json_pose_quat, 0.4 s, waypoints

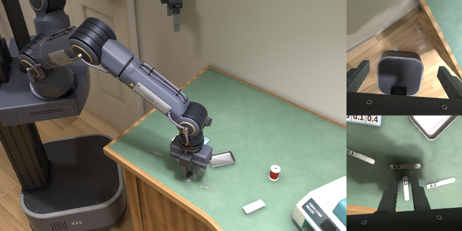R 449 -580 25, 0 1 -100, 78 -62 0, 22. L 519 -4 208, 0 0 -100, 0 -100 0, 110. Camera 268 -1273 926, 14 72 -68, 98 -20 -2
{"right": {"position": [0.449, -0.580, 0.025], "rotation": [0.003, -0.901, -0.434, -0.002], "gripper": 0.022}, "left": {"position": [0.519, -0.004, 0.208], "rotation": [0.001, -1.000, 0.000, 0.000], "gripper": 0.110}}

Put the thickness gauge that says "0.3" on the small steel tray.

{"right": {"position": [0.450, -0.581, 0.013], "rotation": [0.002, -0.902, -0.432, -0.003]}, "left": {"rotation": [0.000, -1.000, 0.000, 0.000]}}
